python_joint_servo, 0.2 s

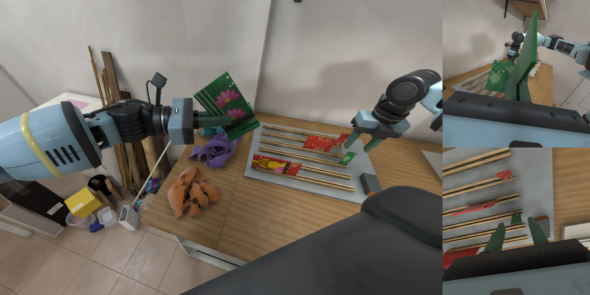R joints 90 94 -67 102 89 -84 44, 385 -579 116, 3 -3 -100, -59 -81 0, 48. L joints 117 19 -98 89 7 34 -100, 473 -142 279, -23 -97 -5, -97 23 0, 3. Torso joints 405. Base. Camera 189 -27 510, 64 -23 -73, -34 -94 0
right.servo_j([1.573, 1.647, -1.175, 1.783, 1.555, -1.467, 0.775])
right.gripper.move(0.048)
left.servo_j([2.037, 0.340, -1.710, 1.557, 0.122, 0.589, -1.747])
left.gripper.move(0.003)
torso.move(0.405)
base.move(0.000, 0.000, 0.000)

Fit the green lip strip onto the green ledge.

right.servo_j([1.547, 1.651, -1.197, 1.793, 1.547, -1.421, 0.784])
left.gripper.move(0.000)
